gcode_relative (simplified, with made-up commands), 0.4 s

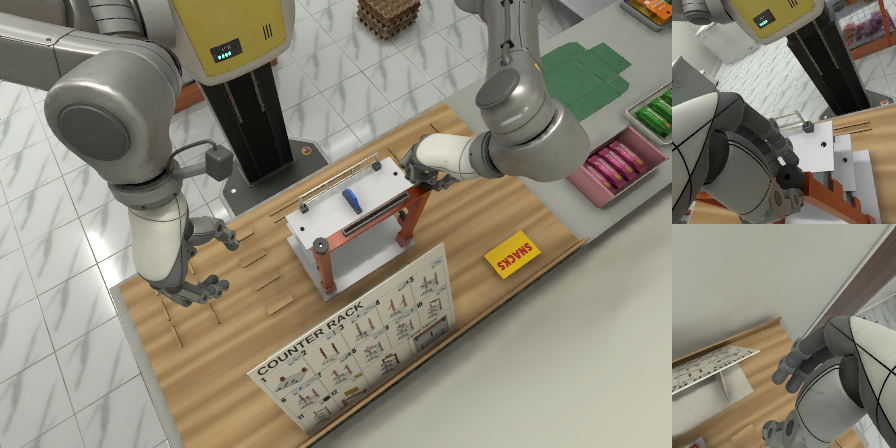R 633 -253 1244, 2 33 -94, 53 -81 -27, 37, tips 14 24 134, 26 77 136, 7 78 135, -11 43 71. L 646 112 1131, 0 -2 -100, 89 46 -1, 20, tips 15 -31 134, 26 -67 135, 6 -67 135, -11 -47 60. Base. Camera 832 -191 1701, -33 19 -92, 54 84 -2

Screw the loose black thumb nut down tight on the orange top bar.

T1 G91 G1 X-0.2 Y0.1 Z0.1
T2 G91 G1 X-0.3 Y0.4 Z0.2 A0.2 B-0.1 C-10.4 S5.2
M100 (base) -0.1 0.1 0.0
